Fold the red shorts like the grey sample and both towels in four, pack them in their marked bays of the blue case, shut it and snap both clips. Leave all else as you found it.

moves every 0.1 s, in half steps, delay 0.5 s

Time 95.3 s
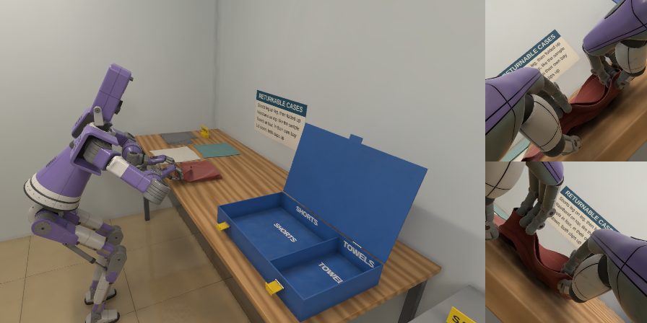C521 R421687651560570539547430554000t516546622i521559626m504556624r487552621e416659553 L404685671562574525426566487036t515479624i521427625m504427625r487427622e322661724

L511488507485500531500t500501500i500499500m500499500r500498500e523458510
L511484509487500531500
L513480509485500531500t500503500i500497500m500497500r500497500
L513470509484500529500
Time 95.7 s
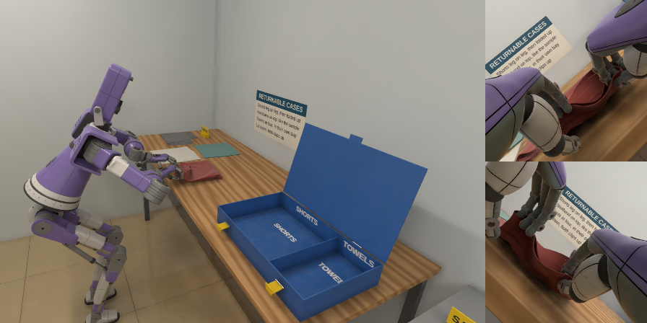C521 R421687651560570539547430554000t516546622i521559626m504556624r487552621e416659553 L405685672550584520417554483037t515479624i521427625m504427625r487427622e324657726

L513462509484500529500t500503500i500497500m500497500r500497500
L515458511487500531500t500503500i500498500
L519460510487500531500t500503500i500497500m500498500r500497500
L525466512488498527500t500505500i500496500m500496500r500496500
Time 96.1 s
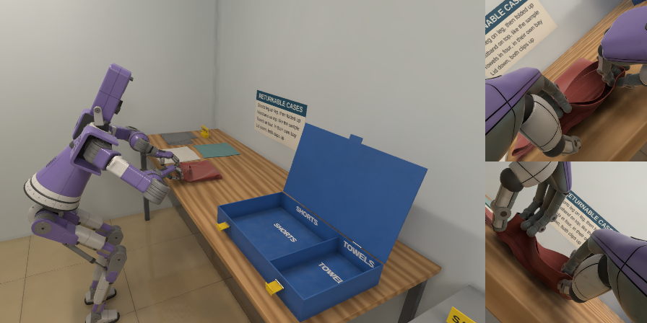C521 R421687651560570539547430554000t516546622i521559626m504556624r487552621e416659553 L406682673530595511408532479038t515479624i521427625m504426625r487426622e329650727

L529470516490496525500t500503500i500497500m500497500r500497500e537468489
L538472521492494523500t500505500i500495500m500495500r500495500e539468487
L542476525494494523500t500502500i500498500m500498500r500498500
L548484526494496519500t501506500i500494500m500494500r500494500
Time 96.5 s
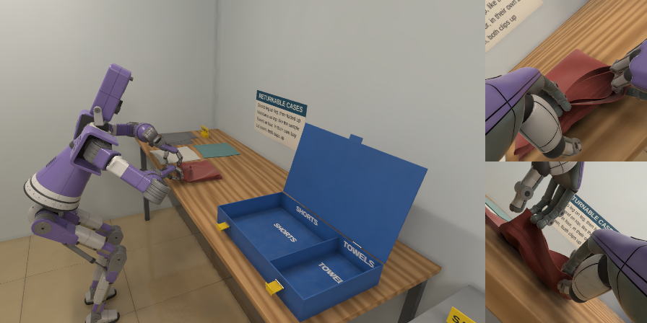C521 R420687651560570539547430554000t516546622i521559626m504556624r487552621e416659553 L408675675508600500403508476044t515483624i521423625m504423625r487423622e334642728

L553494530495496514500t501502500i500498500m500498500r500498500
L557510535499496508500t500507500i500493500m500493500r500493500
L559522539t500502500i500499500m500499500r500499500
L541536529500500500500t500506500i500495500m500494500r500495500
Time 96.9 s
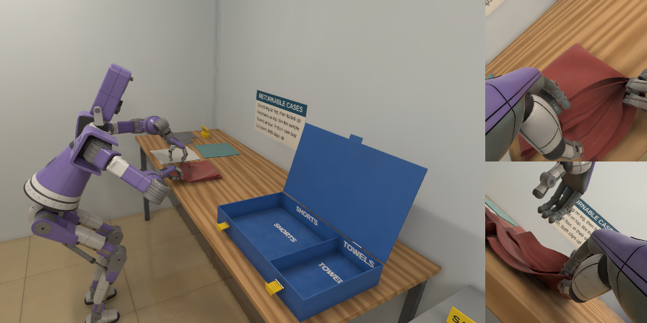C521 R420687651560570539547430554000t516546622i521559626m504556624r487552621e416659553 L414669678489599492404488474052t514487624i521420625m504419625r487419622e341635726

L519550514
L502570504
L498576500e484532503
L496552498
